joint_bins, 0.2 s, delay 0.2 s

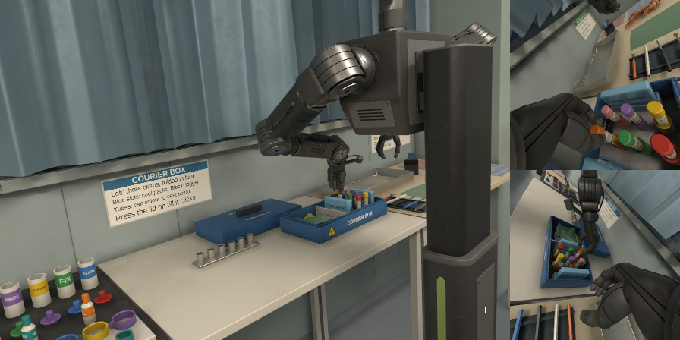R joints 30 111 -74 122 140 -21 -78, 301 -398 205, 0 1 -100, 70 72 0, 32, tips 13 17 105, 18 62 105, 4 62 105, -11 62 102, -23 63 92. L joints 61 -1 -104 88 27 -54 60, 386 -194 108, 3 -1 -100, -62 78 -3, 11, tips 12 -27 104, 18 -49 105, 3 -52 105, -10 -46 102, -23 -48 92. Torso joints 853. Base. Camera -464 921 473, 76 -63 -19, -65 -75 -10

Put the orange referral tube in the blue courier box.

128 128 128 128 128 128 128 102 128 128 128 128 128 128 128 128 128 128 128 128 128 128 128 126 127 128 124 127 130 127 0 128 128 128 128 128 128 128 128 128 128 128 128 128 128 128 128 128 128 128
